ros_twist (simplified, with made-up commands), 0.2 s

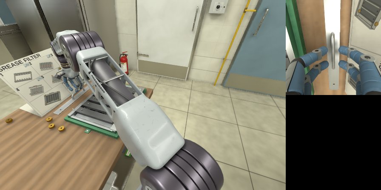R 1046 -86 60, -1 1 -100, 93 37 0, 23, tips 19 -19 146, 18 19 147, -18 20 147, -18 -19 146. Base. Camera 277 126 535, 53 -58 -62, -74 -67 0

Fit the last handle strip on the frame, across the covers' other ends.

twist: {linear: {x: 0.003, y: -0.012, z: -0.063}, angular: {x: 0.00, y: 0.00, z: 0.00}}
gripper: {position: 0.014}
thumb: {thumb_x: 0.000, thumb_y: 0.020, thumb_z: 0.005}
index: {index_x: 0.000, index_y: -0.020, index_z: 0.000}
middle: {middle_x: 0.000, middle_y: -0.020, middle_z: 0.000}
ring: {ring_x: 0.000, ring_y: 0.021, ring_z: 0.005}
cmd_vel: {linear: {x: 0.000, y: 0.000}, angular: {z: 0.00}}
